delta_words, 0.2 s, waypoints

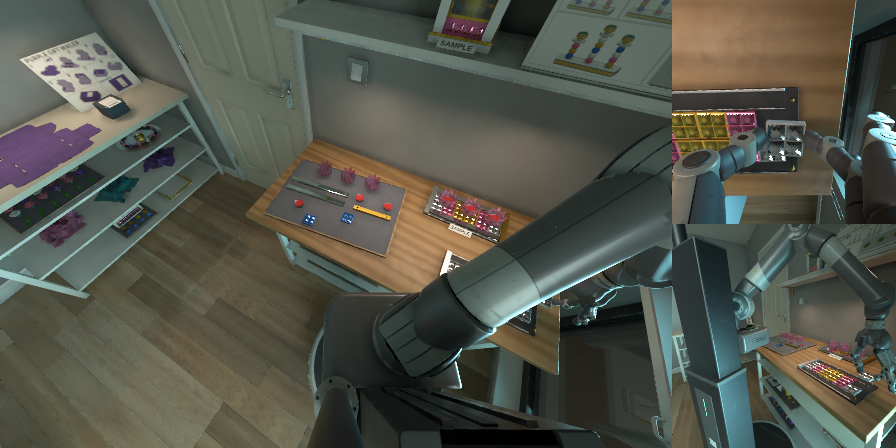R 685 740 186, -1 100 0, 84 1 -55, 42, tips 0 -32 175, 30 103 174, 0 33 177, -30 94 176. Camera 824, 0 85 53, 100 0 0

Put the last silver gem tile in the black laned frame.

R right 8 down 22 near 6 ccw 3 close 15t500510497i500505496m500482495r500500500
